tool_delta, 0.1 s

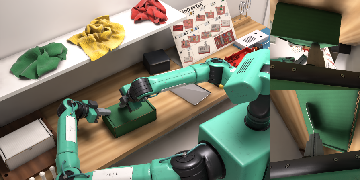R -128 1092 1147, -46 80 40, 40 58 -71, 0. L -197 1126 1138, 73 54 41, -49 -1 87, 0. Base. Camera 1211, -4 66 75, 100 6 0

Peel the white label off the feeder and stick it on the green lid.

R502515504500500500501 L502499502500500500501
